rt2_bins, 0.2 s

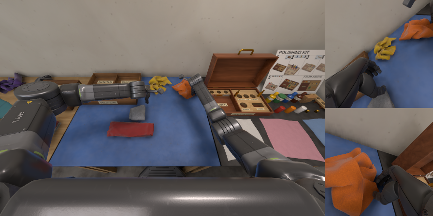R 639 -240 18, 2 -2 -100, 81 -59 2, 25, tips 15 27 124, 21 67 125, 4 67 126, -12 68 121, -28 70 109. L 515 93 94, 5 0 -100, -100 0 -5, 39, tips 15 -19 125, 21 -74 126, 4 -74 126, -13 -74 121, -27 -77 109. Base. Head 0 54. Camera 68 0 624, 58 0 -82, 0 -100 0

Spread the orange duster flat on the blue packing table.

0 128 128 127 129 129 128 188 128 128 128 128 128 128 128 128 128 128 128 128 128 128 128 128 128 128 128 128 128 151 128 128 128 128 128 128 128 128 128 128 128 128 128 128 128 128 128 128 128 128
